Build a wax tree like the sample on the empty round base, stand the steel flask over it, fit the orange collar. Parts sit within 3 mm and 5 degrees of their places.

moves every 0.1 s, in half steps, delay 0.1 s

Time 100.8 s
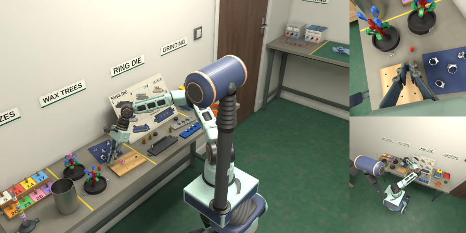C534 R407772557466588468432500573011e517699590

R499458496503488497500
R497442489504476496500
R493438479507460493500
R494442470513446490500
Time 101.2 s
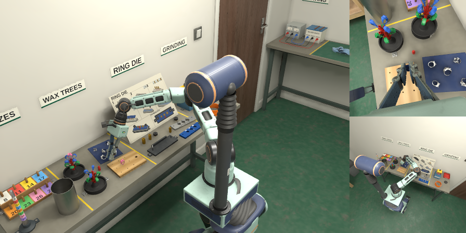C534 R407763556470589467425500566011e515695588

R492452466516440490500
R491460467519436493500
R491470467518436496500
R492472469518438496500
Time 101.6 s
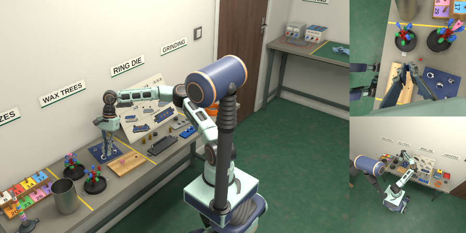C534 R405752549490594468404500528011e499691580

R492476469518438499500
R489480469518438502500
R491480470520436503500
R489482469520436506500
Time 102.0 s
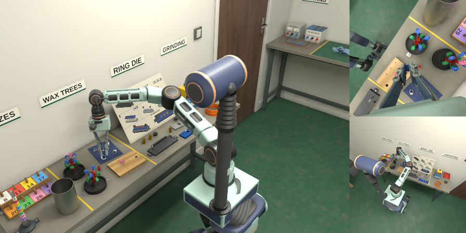C534 R403746542504598481402500480011e487688570

R489484469517436509500
R489486469515436510500
R491486470514438512500e493494490
R489488469511438514500
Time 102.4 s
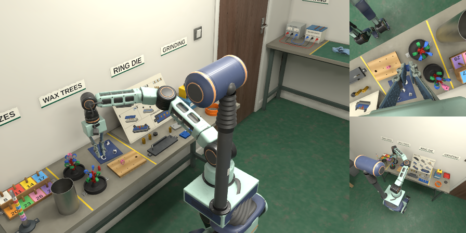C534 R401743536504600496424500436011e482684564

R489490469510436516500
R489490469510438516500
R489492469507440516500
R488494470504440516500
